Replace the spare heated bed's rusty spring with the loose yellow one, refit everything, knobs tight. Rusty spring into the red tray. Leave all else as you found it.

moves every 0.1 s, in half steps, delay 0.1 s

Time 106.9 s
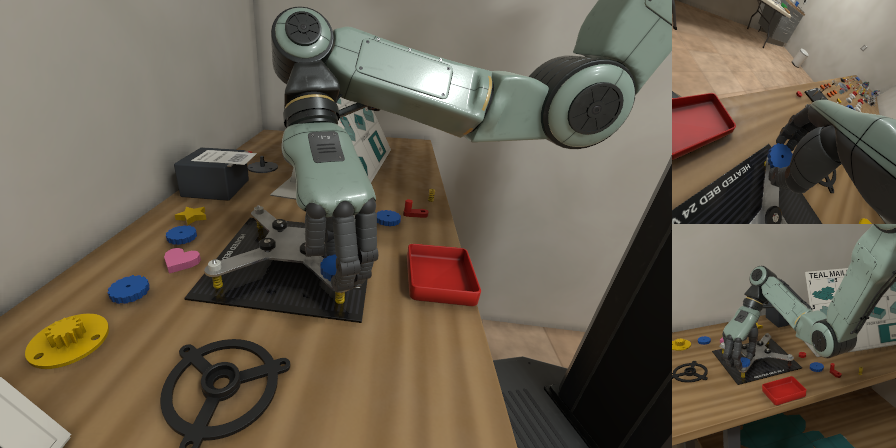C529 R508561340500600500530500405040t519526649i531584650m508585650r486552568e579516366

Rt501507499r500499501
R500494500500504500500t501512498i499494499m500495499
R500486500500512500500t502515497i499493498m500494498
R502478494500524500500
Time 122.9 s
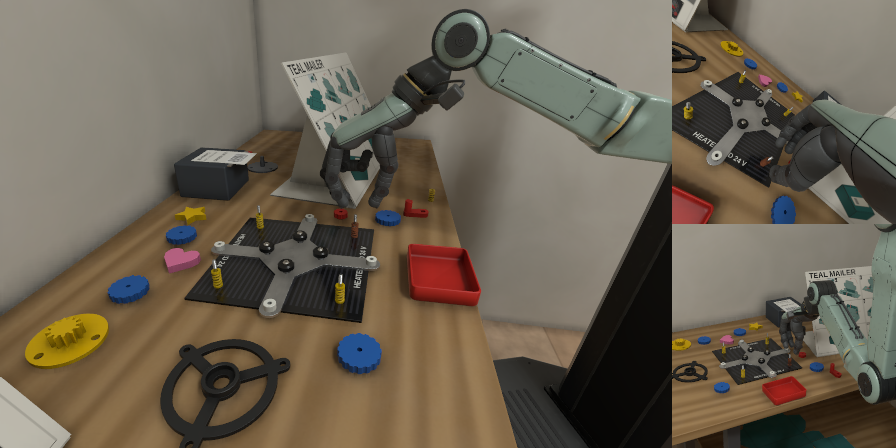C529 R515558383500600500401500514030t520531649i530580650m508580650r487548580e626525364

Rt500501500i501500500m501500500r500500499
Ri500502500r500500501
Rm500504501
Rr500500501
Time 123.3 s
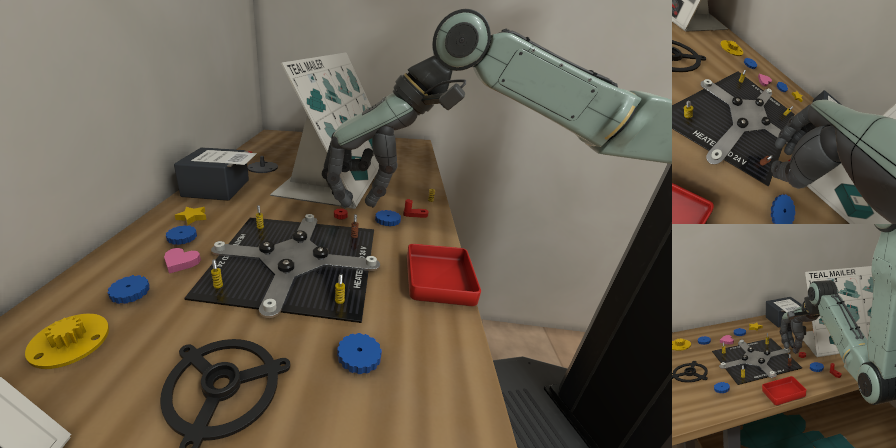C529 R516558384500600500401500514021t520537648i531576649m508577649r487548579e626525364

hold
hold
R498508496
R496516492
R497524490
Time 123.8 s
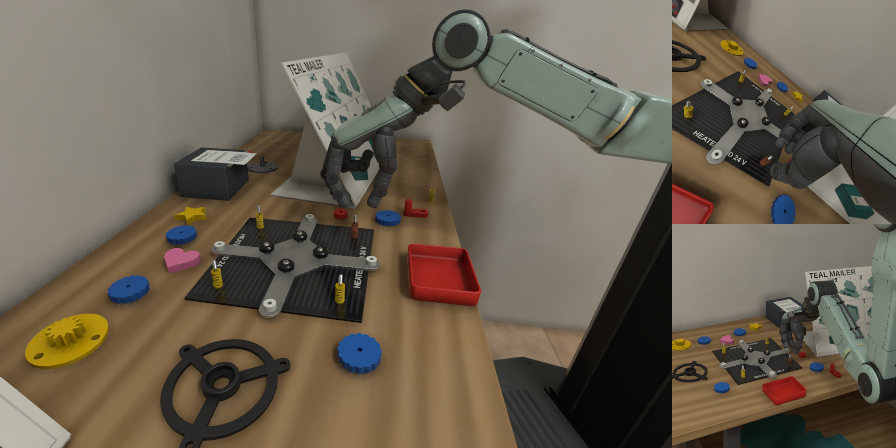C529 R515559383501600500401501514027t520533649i530579650m508580650r487548580e626525364

R497530493
R498536496
R500536497
R501530498
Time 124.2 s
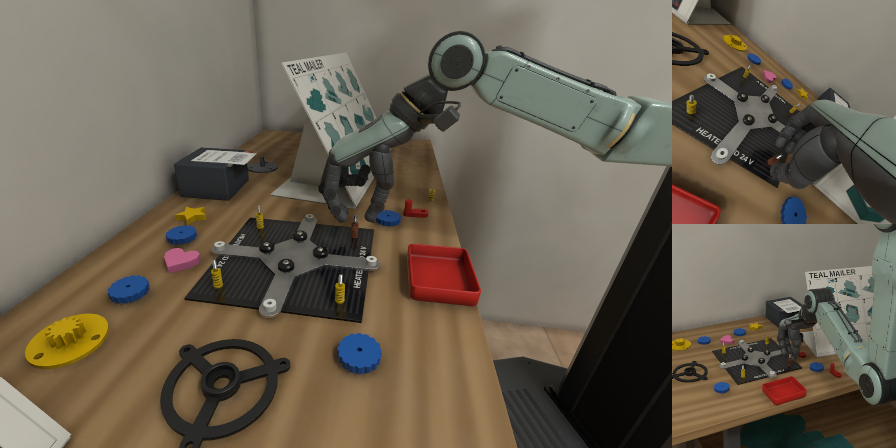C529 R515564382501600500401501514027t520533649i530579650m508580650r487548580e627524364

R500520500
R499510502
hold
hold
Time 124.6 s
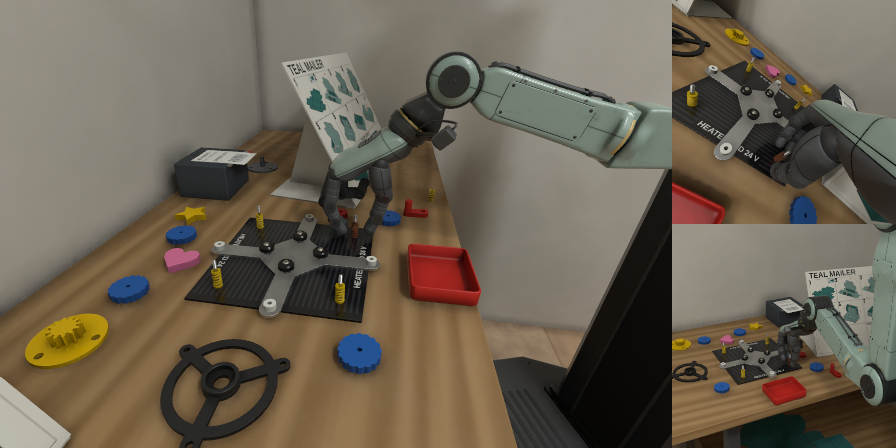C529 R515570382501600500401501514027t520533649i530579650m508580650r487548580e628524364

hold
Rt500505500i500498500m500497500
Rt500506500i500497500m500495500
Rt500506500i500497500
Rt500505500i500497500m500495500
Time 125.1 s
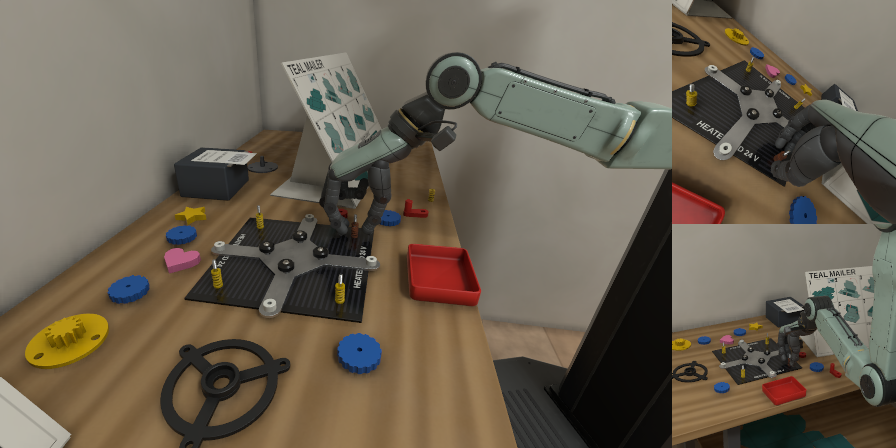C529 R515570382500600500401500514020t520538649i530577650m508576650r487548580e628524364

Rt500505500i500496500m500495500
Rt500505500m500495500
Rt500505500i500496500m500495500
Rt500505500i500496500m500495500
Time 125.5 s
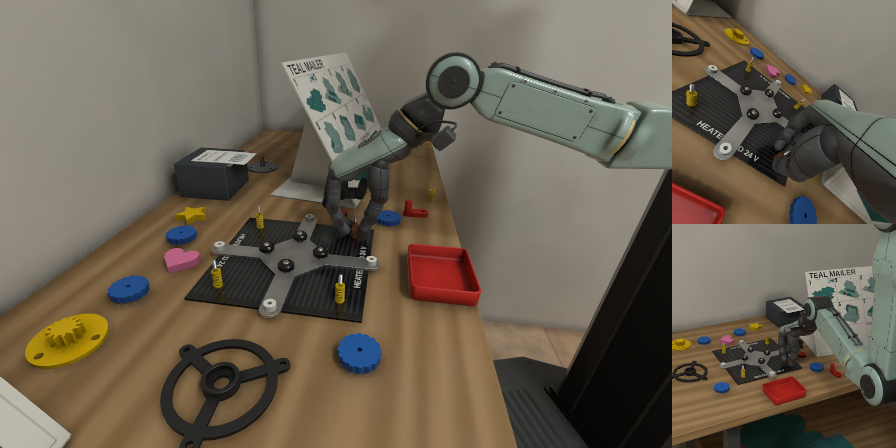C529 R515570382500600500401500514011t520543649i530573650m508571650r487548580e628524364

Rt500500499i500496500m500495500
R500500500i500496500m500499500
Ri500496500
Ri500496500
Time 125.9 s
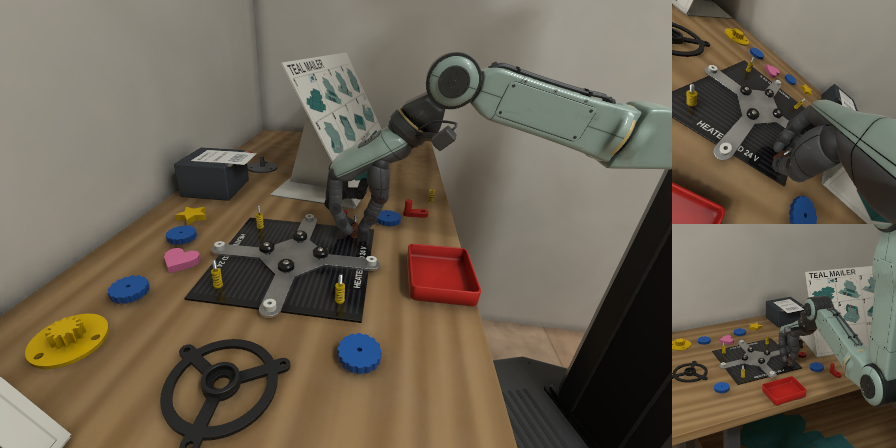C529 R515570382500600500401500514006t520543649i531568650m508567650r487548580e628524364

Rt499500500m500501500
Rt500504499i500500499m500498499r500500499
Rt501508498i499499499m500496498r500500496
Rt501505499i500501500m500497499
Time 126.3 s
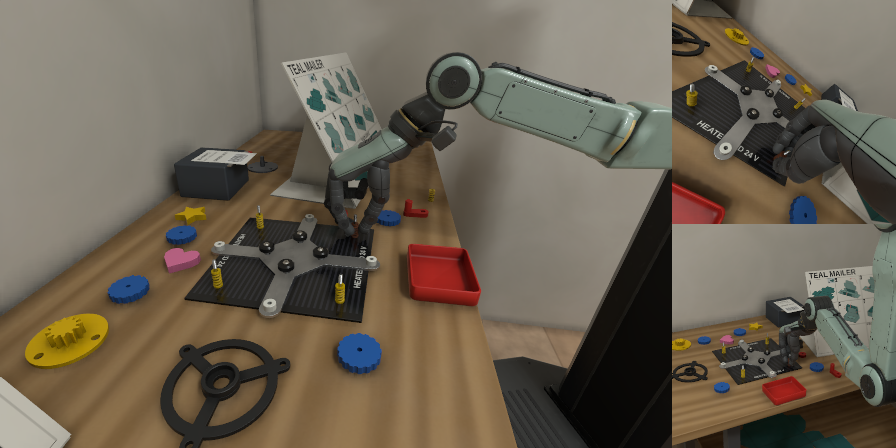C529 R515570382500600500401500514005t519543648i531566649m508567650r487548579e628524364

R500496500i500499500r500500496
R500488500t500504499i500498499m500497499r500500497
R500480500t500505499i499497499r500500497
R500470500r500500497
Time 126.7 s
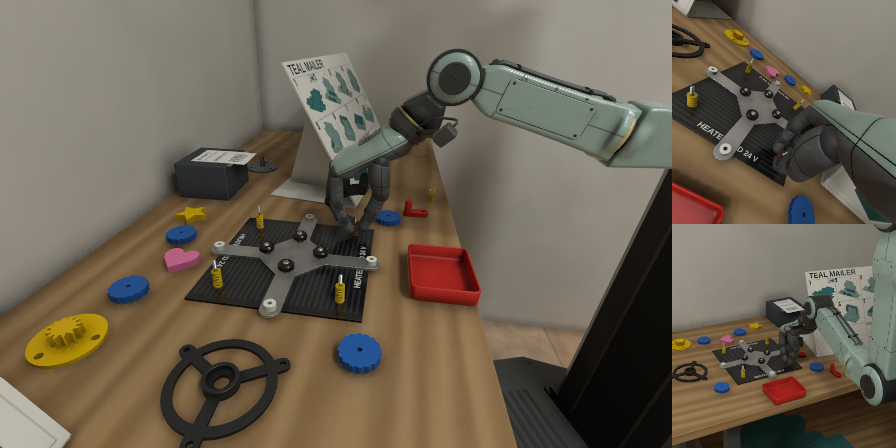C529 R515568382501600500401501514004t520544648i531567649m508567650r487548574e628524364

R500462500t500506498r500501497
R500460500i500497499r500501497
R500468500r500501497
R500478500
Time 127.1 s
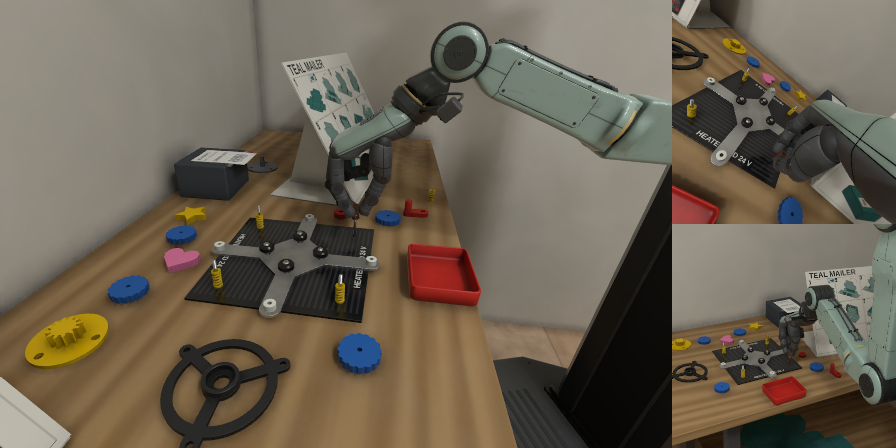C529 R515560382500600500401500514003t520545648i531567650m508567650r487549571e627524364

R500486500m500496499r500501498
hold
hold
hold
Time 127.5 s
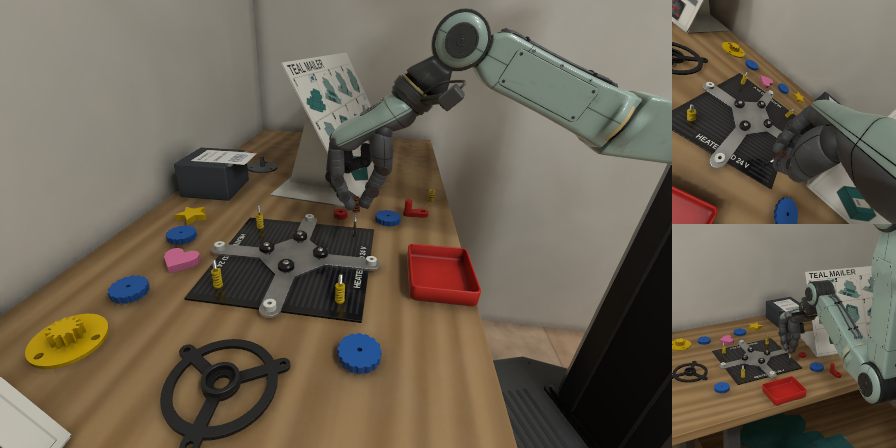C529 R515558382500600500401500514003t520545648i531567650m509566650r487550568e626525364

R500492500
R500482500
R502470497500498500500
R505462493500494500500
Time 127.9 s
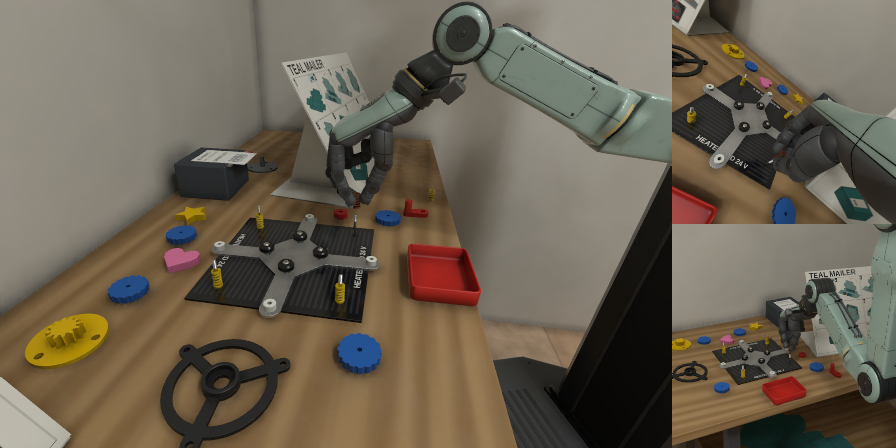C529 R515555382501600500401501514003t520544648i531567649m509566650r487550568e625525365

R516462484500482500500
R526466474500468500500
R539478462500452500500t501506498i499497499m499496498r500501500
R549490452498440499500t501507498r500501499
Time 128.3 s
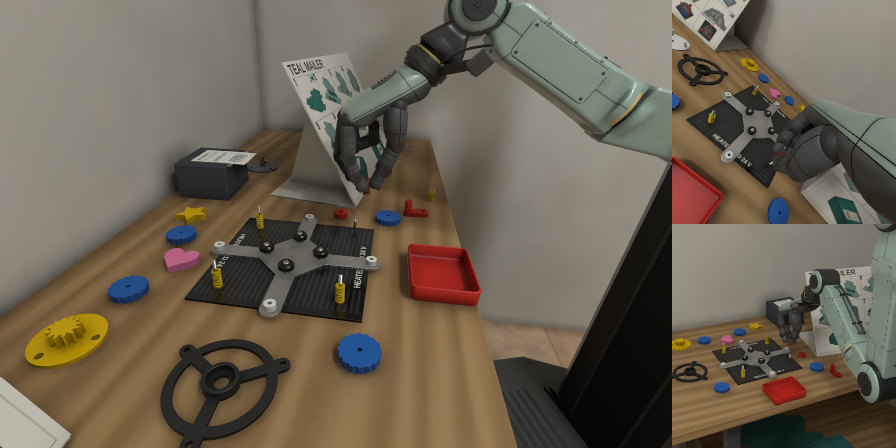C529 R518548378500600500400500501003t520544648i531567649m509566650r487550568e625525364

R557496445498434499500t501508498i499496499
R559498441498430499500m500495498
R559502441498428499500t501508498
R558504443498428499500i499495499
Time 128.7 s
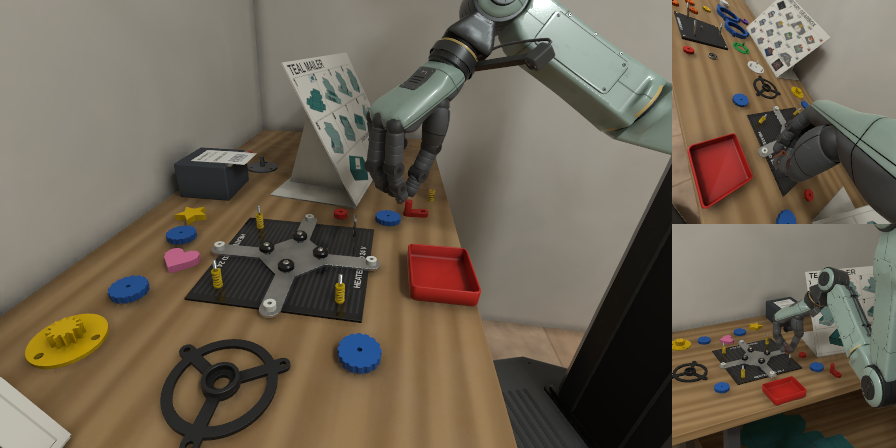C529 R532547365500600501415500448002t520545648i531566650m508566650r487551567e630524363

R550508450498428499500
R542516459497430498500
R529528469497440498500
R518536481500450497500
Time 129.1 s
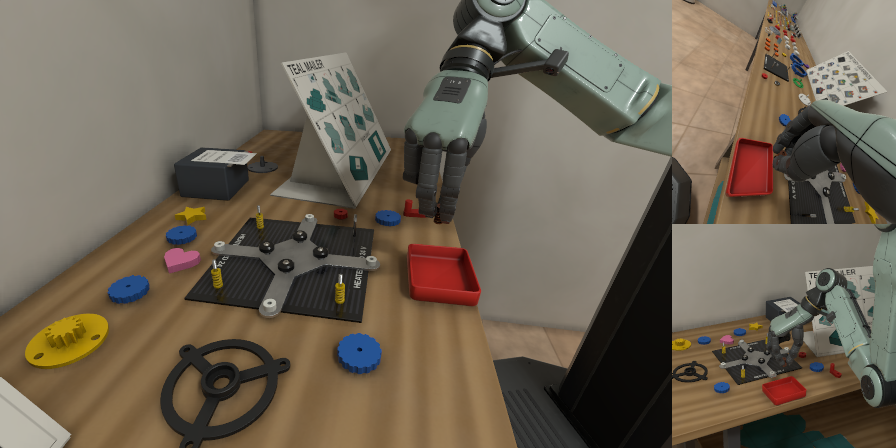C529 R542549355499600500452500412002t521545648i531566650m508565650r487551567e630524363

R509538491500464497500
R502536497498478499500
R501528498
R502518501500498500500t500507498i499496498m499496498
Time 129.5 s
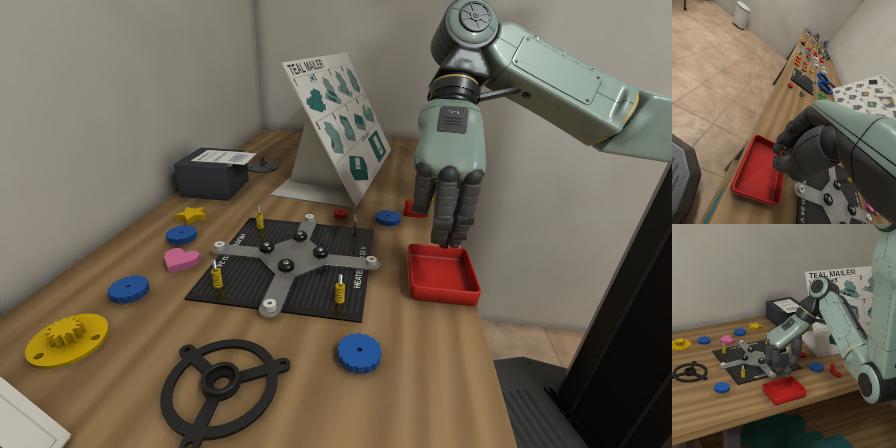C529 R544556353500600500474500404002t521545648i531566650m508565650r487551567e626525364

R502508501t500506498i499497498m500497498
hold
Ri499497499m500497499
hold
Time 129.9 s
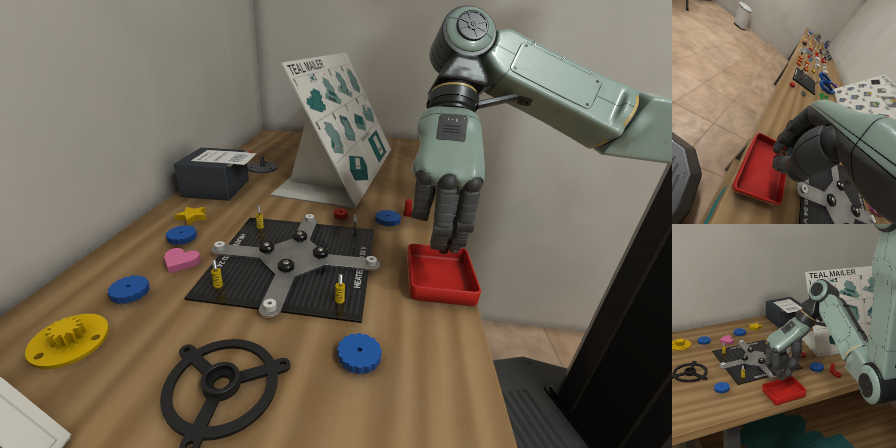C529 R544559354500600500475500403002t520544648i531566649m508566649r487551567e627524364

hold
hold
hold
R500510500
R500520500
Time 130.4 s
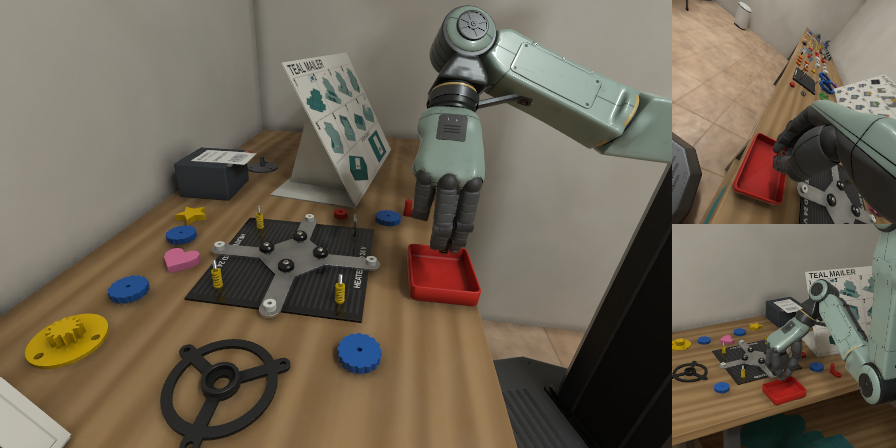C529 R544559354500600500475500403002t520545648i531566650m508566650r487551567e627524364

R500530500
R500538500
R500538500
R500530500
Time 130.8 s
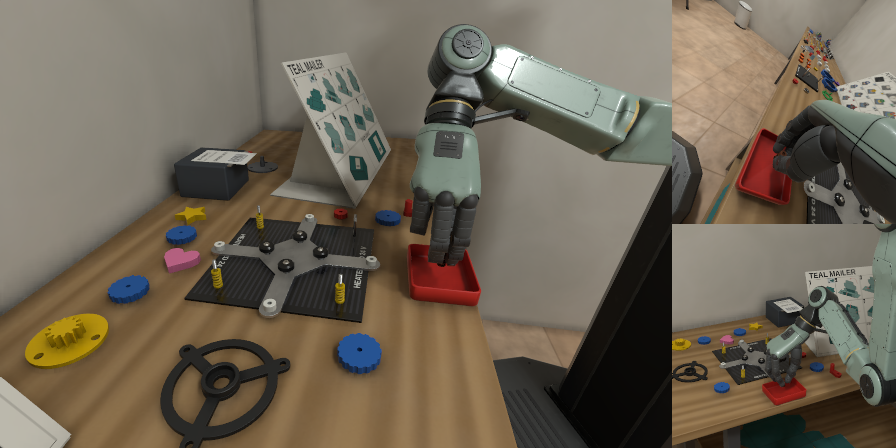C529 R544565354500600500475500403002t520545648i531566650m508566650r487551567e628524364

R500518500
R500510500
hold
hold
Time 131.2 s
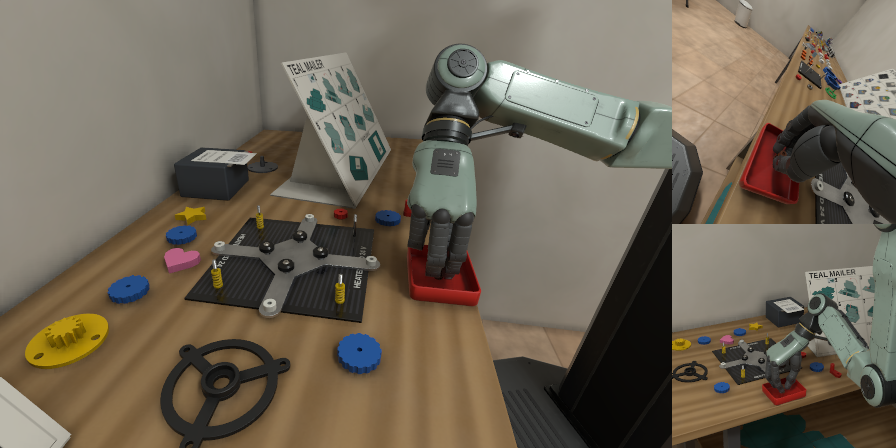C529 R544570354500600500475500403002t520545648i531566650m508566650r487551567e629524363

R500500500
hold
Rt499504499i499497499m500498499
Rt500501500i500499500m500499500
Rt500499500i500501500m500501500
hold
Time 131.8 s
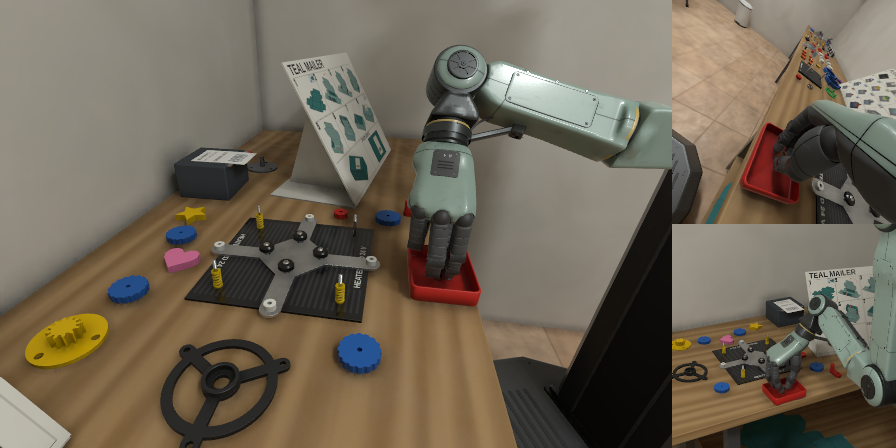C529 R544570354500600500475500403004t520544649i531567650m508566650r487551567e629524363

Ri500501500m500501500
Rt500499500i500501500m500501500
R500498500500498500500t500497500i500503500m500503500
R500492500t500492500i500509500m500510500r500499503
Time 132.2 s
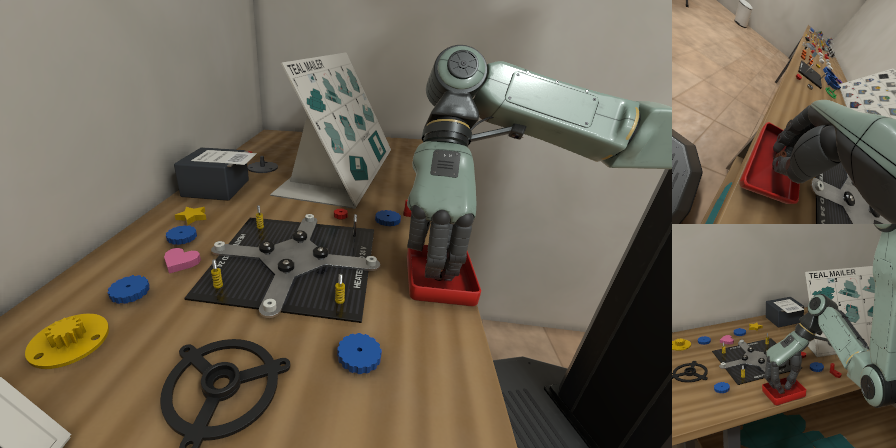C529 R544570354500600500475500403006t520542648i531568650m508567650r487551567e629524363

R500484500500500500500t500490500i500511500m500512500r500497507
R500470500500502500500r500497509
R500456500t499497500r500498508
R500444500r500500505
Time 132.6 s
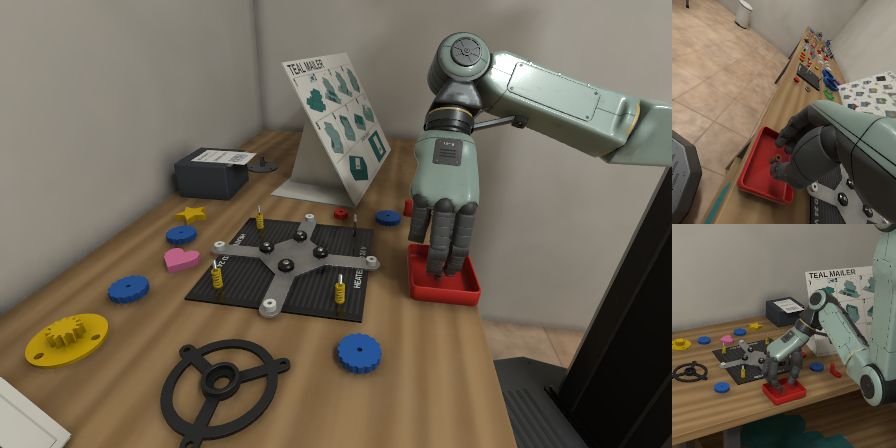C529 R544565354500600500474500403027t520533649i531579650m508579650r487548575e629524363

R499436502r500500503
R501440513498504499500
R504448525498510499500r500500501
R509462543501520498500
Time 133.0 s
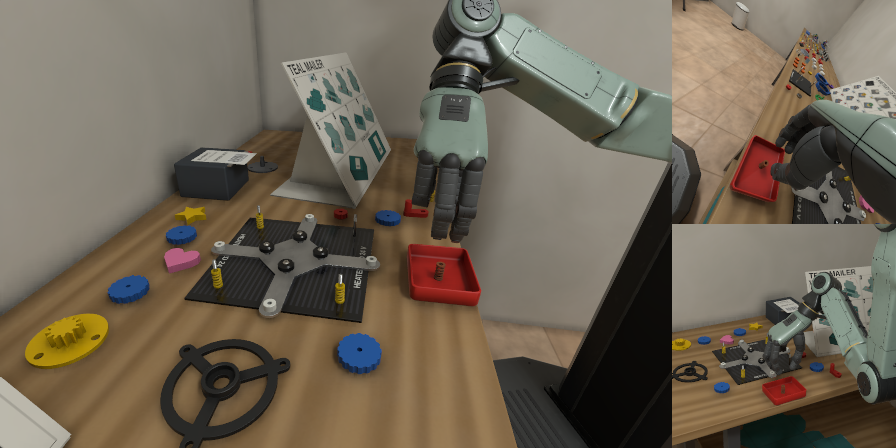C529 R544552355500600500472499404028t519533649i531580650m508580650r487548579e626525364

R512474563501528498500
R516488580500534500500
R517496593500540500500
R518500599501544498500
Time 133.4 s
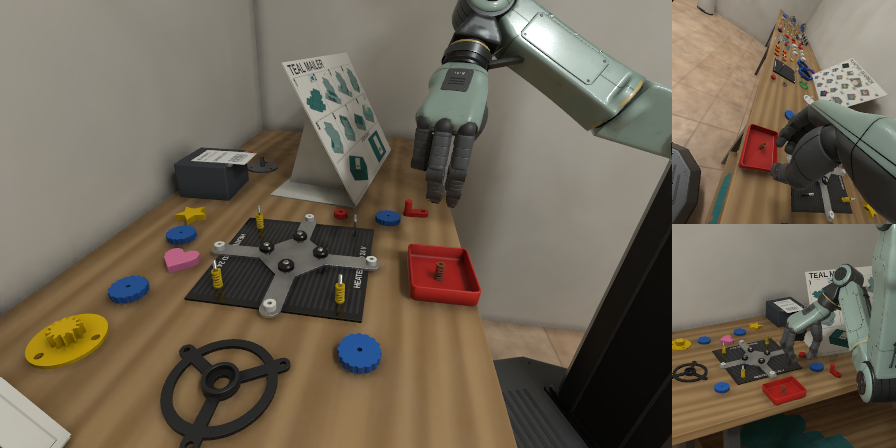C529 R547547368499600499455499411028t519533649i531580650m508580650r487548579e626524363

R520502603501544498500
R519502604503544500500
R519502604504546498500
R519502604502546497500
